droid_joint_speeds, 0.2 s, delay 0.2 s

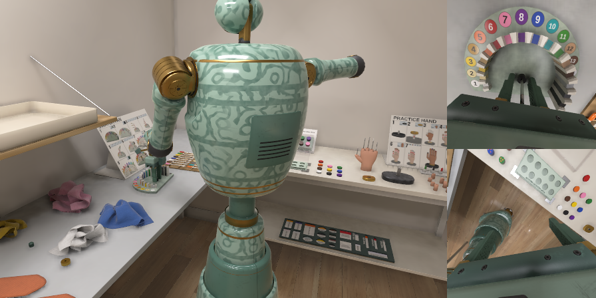R joints 13 95 -23 121 115 -91 57, 319 -439 292, 0 0 -100, 0 -100 0, 110. L joints 31 1 -15 59 41 -104 87, 487 179 27, -1 -1 -100, 67 -74 0, 29. Torso joints 446. Base. Camera -871 557 654, 83 -45 -32, -47 -88 2

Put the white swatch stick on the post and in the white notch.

[0.00, -0.01, 0.01, 0.00, 0.00, -0.02, 0.01, 0.00, -0.05, -0.05, 0.16, 0.61, 0.33, -0.85, 0.41, 0.74, 0.000, 0.000, 0.000, 0.00]
